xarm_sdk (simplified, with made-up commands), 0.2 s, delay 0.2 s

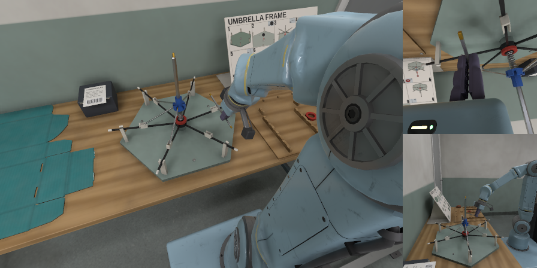R 395 -47 867, 39 9 -92, -24 97 0, 3. Base. Camera 14 159 1267, 63 -22 -75, -33 -95 0
arm.set_servo_cartesian([394.9, -46.6, 866.5, -179.7, 23.5, -166.2])
arm.set_gripper_position(32)
base.move(0.0, 0.0, 0.0)

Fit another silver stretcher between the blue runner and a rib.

arm.set_servo_cartesian([407.2, 20.9, 857.7, -180.1, 27.0, -150.6])
arm.set_gripper_position(0)
base.move(0.0, -0.2, 0.0)
